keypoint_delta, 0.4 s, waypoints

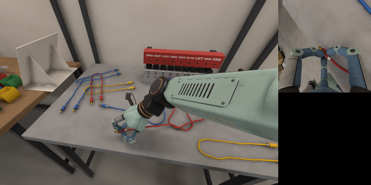R -72 416 242, -59 81 -1, 80 59 3, 12, tips 0 -11 129, 14 6 132, -14 6 131. Base. Camera 1318, 0 66 75, 100 0 0

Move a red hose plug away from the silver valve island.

R475528498508506504490493503t500499501i486499491m513497491
